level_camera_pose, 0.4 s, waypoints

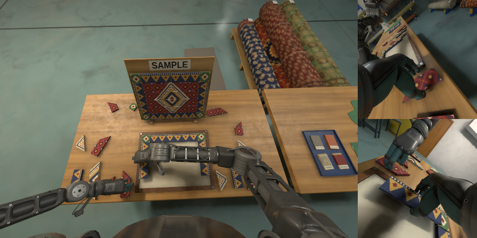R -200 725 31, -12 99 0, -99 -12 -4, 45, tips 15 17 124, 24 76 125, 6 76 125, -10 42 56. L -298 734 -106, 0 100 0, -100 0 -5, 56, tips 15 -11 124, 24 -82 125, 6 -82 125, -10 -40 66. Base. Head 0 69. Camera 1568, 0 93 36, 100 0 0
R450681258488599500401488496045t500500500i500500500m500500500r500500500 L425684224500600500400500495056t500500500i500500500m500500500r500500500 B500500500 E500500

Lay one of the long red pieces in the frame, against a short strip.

R450685258487599500401487496031t501516497i500492498m500492498r500499500 L426688224500600499400500495055
